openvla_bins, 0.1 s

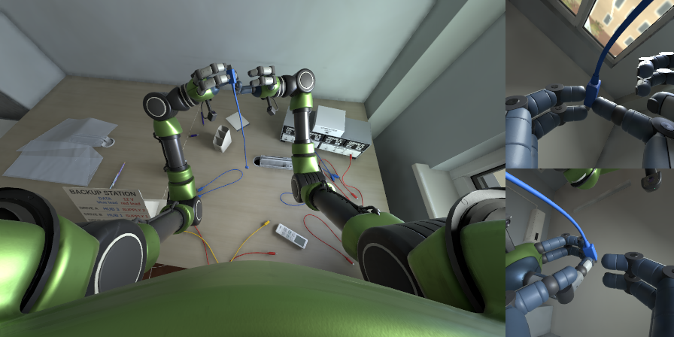R -23 -217 417, -54 26 -80, 82 -5 -57, 25, tips 0 -22 130, 12 20 131, -12 21 131. L -49 -216 371, 73 -3 -68, 59 -46 66, 4, tips 0 11 129, 12 -12 130, -12 -9 130. Base. Head 0 62. Camera 1626, 0 -47 -88

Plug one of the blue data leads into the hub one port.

129 128 128 128 128 128 51 128 128 128 128 128 128 128 128 128 129 128 128 128 128 128 1 128 128 128 128 128 128 128 128 128 126 140 133 128 128
